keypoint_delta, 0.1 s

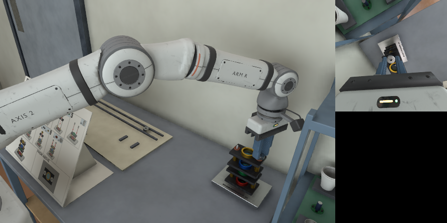R 268 465 563, 0 100 -1, -87 0 -49, 23. Base. Camera 629, 0 51 86, 100 0 0

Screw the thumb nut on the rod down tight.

R500500500481501489520501512 B500500500
